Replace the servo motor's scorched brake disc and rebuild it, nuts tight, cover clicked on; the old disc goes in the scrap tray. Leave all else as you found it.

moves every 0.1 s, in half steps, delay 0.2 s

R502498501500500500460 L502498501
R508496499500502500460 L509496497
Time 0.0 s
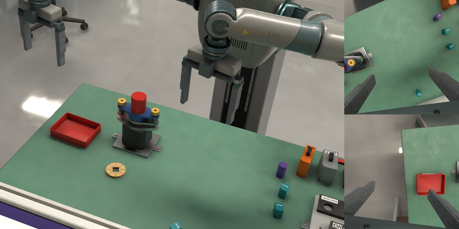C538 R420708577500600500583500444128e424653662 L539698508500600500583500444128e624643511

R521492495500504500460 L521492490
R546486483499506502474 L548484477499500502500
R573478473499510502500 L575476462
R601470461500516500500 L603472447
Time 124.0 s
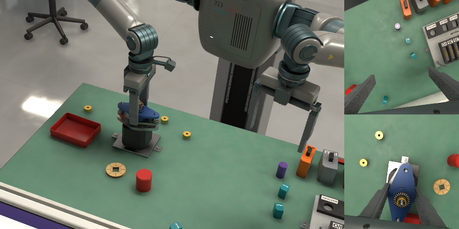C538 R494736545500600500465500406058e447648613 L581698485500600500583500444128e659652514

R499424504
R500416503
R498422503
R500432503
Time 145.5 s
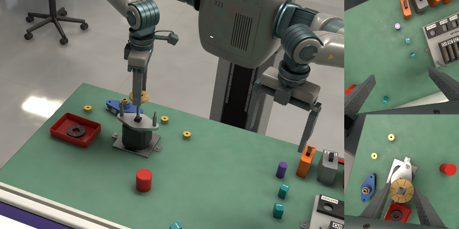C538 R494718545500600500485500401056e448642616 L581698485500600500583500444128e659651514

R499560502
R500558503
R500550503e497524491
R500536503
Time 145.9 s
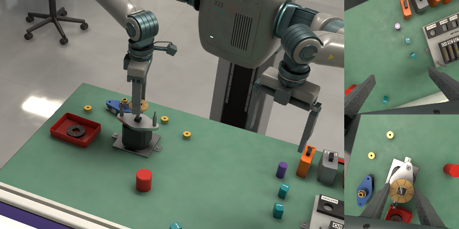C538 R494728545500600501484501401056e446648614 L581698485500600500583500444128e659651514

R499524504
R500516503
R498514503
R499514502
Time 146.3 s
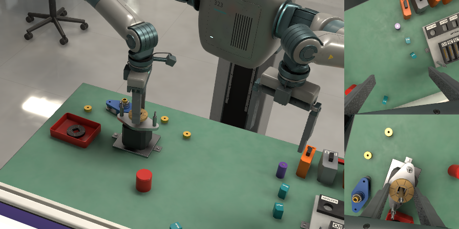C538 R494735545500600500485500401056e446650613 L581698486500600500583500444128e659651514

R500512503
R500512503
R500508503
hold
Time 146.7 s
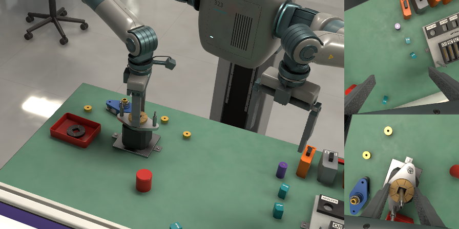C538 R494738545500600500484500401056e446652613 L581698486500600500583500444128e659651514

hold
hold
R498498503500502500518
hold
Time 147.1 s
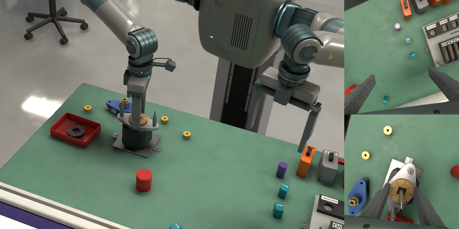C538 R494739545500600500484500401056e446652613 L581698486500600500583500444128e659651514

hold
hold
R500492503
R500478503
R500450503
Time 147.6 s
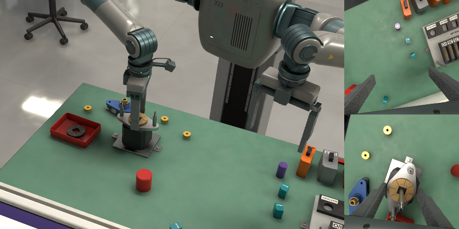C538 R494738545500600500484500401074e446652613 L581698485500600500583500444128e659651514

R498420506
R496394512500502500500
R494376523500504500500e505436535
R488382538500508500503
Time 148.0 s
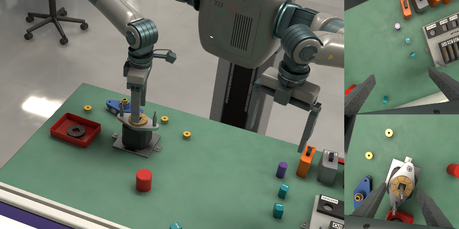C538 R494727545500600500483500401074e446646615 L581698485500600500583500444128e659651514

R481406552500508500500
R472450571500510500500
R468498585500512500500
R464544597500514500500
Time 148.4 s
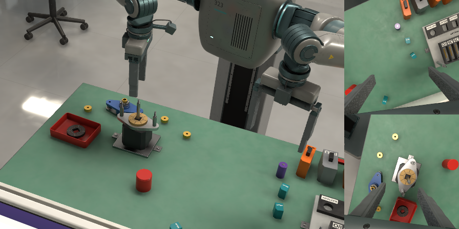C538 R491710553500600500479500402077e444637625 L581698486499600500583500444128e659652514

R464580597500514500500e446534567
R468602592500512500500e449544559
R472612583501512498500e454554548
R476610569501510498500e462558537
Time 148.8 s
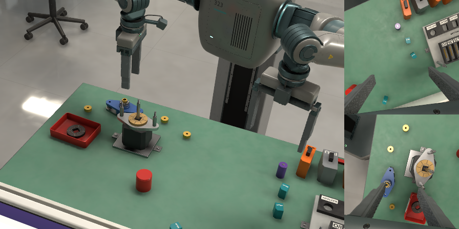C538 R485721569500600499471499404077e435641638 L581698486500600500583500444128e659651514

R482598553501508498500
R488576538
R494554523502504501500
R496532512
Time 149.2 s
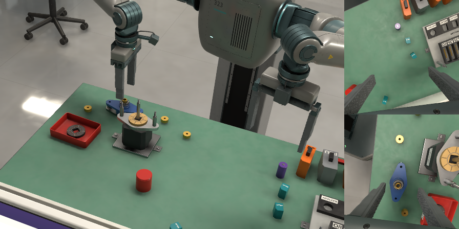C538 R482739579500600500466500406077e429651644 L581698486500600500583500444128e659652514

hold
hold
hold
R499508502
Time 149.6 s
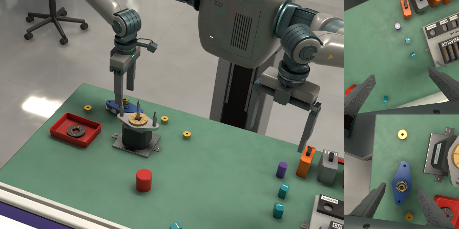C538 R481743581500600500465500406077e429653643 L581698486500600500583500444128e659652514

R499522502
R499544502
R500560503
R500570503e495538482
R502566501498500499500e497536483
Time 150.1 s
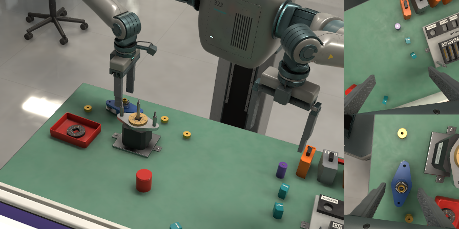C538 R481748581500600500465500406077e428657642 L581698486500600500583500444128e659652514

R502552501
R500534503
R499516502
R500506503
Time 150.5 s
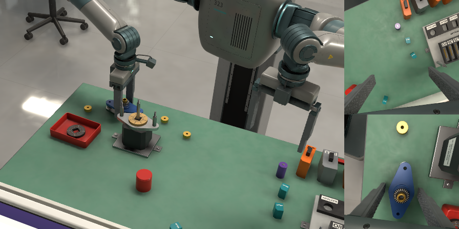C538 R481759581500600500465500406077e427662639 L581698486500600500583500444128e659652514

hold
hold
hold
R499498502500500500472
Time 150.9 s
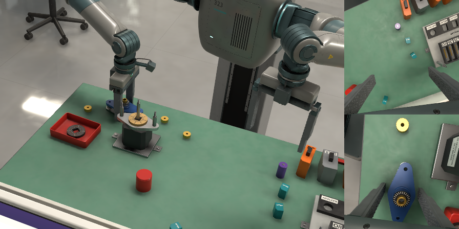C538 R481761581500600500465500406077e427663639 L581698486500600500583500444128e659652514

hold
hold
hold
hold
